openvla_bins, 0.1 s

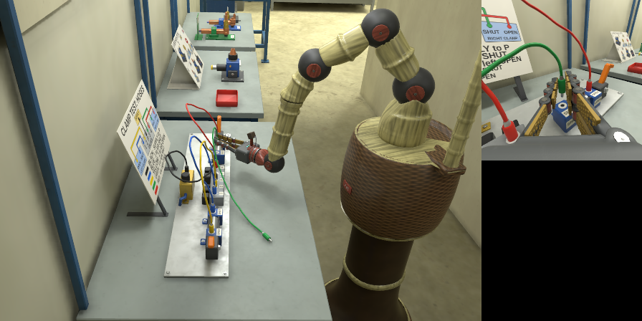R -89 -83 1805, -79 -32 53, 62 -41 67, 14. Base. Camera 1880, 3 -84 -54

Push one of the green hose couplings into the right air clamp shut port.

128 128 128 128 128 128 0 128 128 128
